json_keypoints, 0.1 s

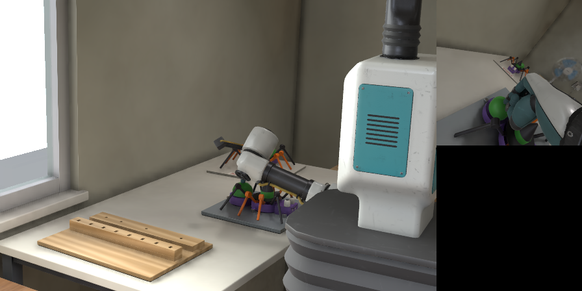R 492 -470 82, 24 -27 -93, 40 -85 35, 0, tips 21 44 81, 17 48 124, 6 44 74, -10 41 67, -23 39 60. Base. Camera -298 1294 663, 43 -87 -24, -89 -45 3
{"arm": {"points": [463.5, -438.2, 194.5, 488.1, -461.8, 79.0, 496.0, -478.8, 85.9], "thumb": [21.3, 43.9, 80.6], "index": [17.5, 47.5, 124.5], "middle": [5.9, 43.7, 74.2], "ring": [-10.3, 40.6, 66.5], "little": [-22.5, 38.7, 59.9]}, "base": [0.0, 0.0, 0.000]}

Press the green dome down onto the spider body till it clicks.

{"arm": {"points": [463.9, -439.8, 182.1, 487.0, -462.4, 66.1, 495.0, -479.4, 72.8], "thumb": [21.3, 44.1, 80.7], "index": [16.9, 49.2, 125.1], "middle": [5.9, 43.7, 74.1], "ring": [-10.2, 40.3, 66.9], "little": [-22.5, 38.8, 59.8]}}
